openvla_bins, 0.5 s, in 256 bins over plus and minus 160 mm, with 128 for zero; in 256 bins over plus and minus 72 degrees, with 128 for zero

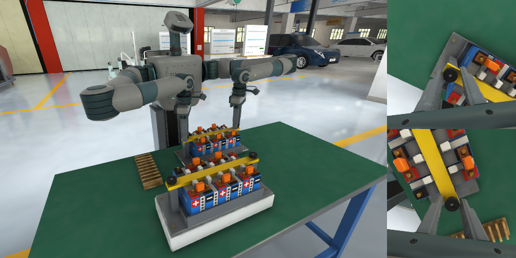R -39 37 904, 2 90 43, -10 43 -90, 37. L 230 -20 1013, 1 91 42, -46 38 -80, 37. Base. Camera 538, -2 -91 -42

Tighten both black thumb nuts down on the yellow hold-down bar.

128 128 128 128 160 143 0 128 129 128 128 161 143 0 128 128 128
